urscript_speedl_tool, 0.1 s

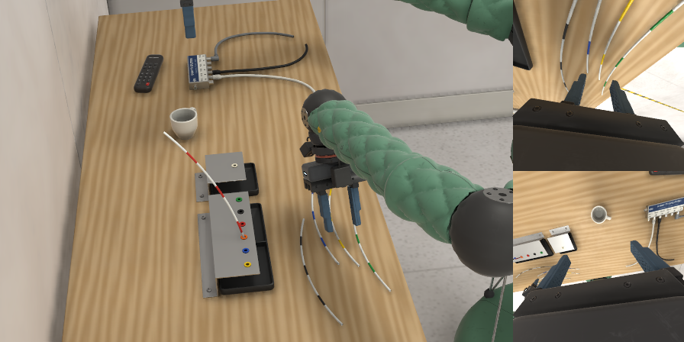R -179 802 1622, 0 100 0, -10 0 100, 110. L 110 1037 1227, 12 91 -40, 96 0 30, 44. Camera 1101, -3 60 80, 100 5 0

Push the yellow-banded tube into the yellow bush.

speedl(in_tool([0.000, 0.000, 0.000, 0.00, 0.00, 0.00]), a=5) # right
rq_move(0) # right
speedl(in_tool([0.043, 0.005, 0.081, 0.01, 0.00, 0.02]), a=5) # left
rq_move(214) # left
